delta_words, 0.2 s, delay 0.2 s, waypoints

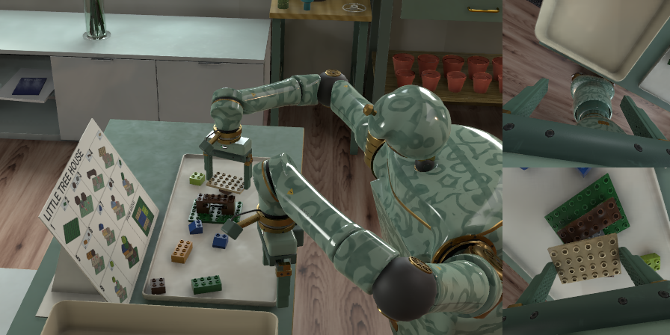R -53 1128 1803, 0 100 0, -92 0 40, 94. L 48 942 1171, 0 100 0, -18 0 98, 110. Base. Camera 2002, 0 52 86, 100 -1 0

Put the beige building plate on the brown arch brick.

R left 26 down 8 near 31 ccw 15 close 10 L down 1 B500500500
